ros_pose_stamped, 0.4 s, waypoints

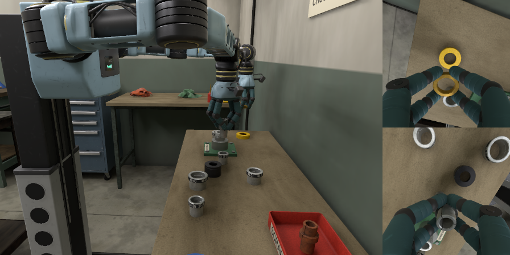R 463 -43 145, -1 -2 -100, -95 -31 1, 0, tips 19 -6 130, 19 7 129, -19 14 131, -19 -13 131. L 596 283 141, 0 0 -100, 22 -97 0, 7, tips 19 11 130, 19 -12 130, -19 -15 130, -19 14 130. Base. Camera 345 -790 351, 2 96 -27, 100 -2 0
right_pose: {position: {x: 0.4629, y: -0.0431, z: 0.1455}, orientation: {x: 0.808, y: -0.589, z: 0.003, w: 0.008}}
right_gripper: {position: 0.0000}
right_thumb: {thumb_x: 0.0193, thumb_y: -0.0056, thumb_z: 0.1297}
right_index: {index_x: 0.0186, index_y: 0.0074, index_z: 0.1294}
right_middle: {middle_x: -0.0186, middle_y: 0.0136, middle_z: 0.1305}
right_ring: {ring_x: -0.0186, ring_y: -0.0131, ring_z: 0.1307}
left_pose: {position: {x: 0.5962, y: 0.2833, z: 0.1413}, orientation: {x: -0.994, y: -0.113, z: -0.001, w: 0.001}}
left_gripper: {position: 0.0073}
left_thumb: {thumb_x: 0.0189, thumb_y: 0.0111, thumb_z: 0.1305}
left_index: {index_x: 0.0186, index_y: -0.0123, index_z: 0.1301}
left_middle: {middle_x: -0.0186, middle_y: -0.0147, middle_z: 0.1304}
left_ring: {ring_x: -0.0186, ring_y: 0.0141, ring_z: 0.1299}
base: {forward: 0.0000, left: 0.0000, turn_left: 0.000}

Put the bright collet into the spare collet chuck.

right_pose: {position: {x: 0.4721, y: 0.1081, z: 0.1392}, orientation: {x: 0.847, y: -0.532, z: 0.006, w: 0.003}}
right_thumb: {thumb_x: 0.0188, thumb_y: -0.0006, thumb_z: 0.1277}
right_index: {index_x: 0.0186, index_y: -0.0014, index_z: 0.1256}
right_middle: {middle_x: -0.0186, middle_y: 0.0012, middle_z: 0.1257}
right_ring: {ring_x: -0.0186, ring_y: -0.0003, ring_z: 0.1258}
left_pose: {position: {x: 0.5960, y: 0.2840, z: 0.1412}, orientation: {x: -0.994, y: -0.113, z: 0.000, w: 0.000}}
left_gripper: {position: 0.0000}
left_thumb: {thumb_x: 0.0173, thumb_y: 0.0028, thumb_z: 0.1272}
left_index: {index_x: 0.0226, index_y: 0.0007, index_z: 0.1241}
left_middle: {middle_x: -0.0146, middle_y: 0.0012, middle_z: 0.1234}
left_ring: {ring_x: -0.0146, ring_y: -0.0010, ring_z: 0.1236}
base: {forward: -0.0002, left: -0.0002, turn_left: 0.000}
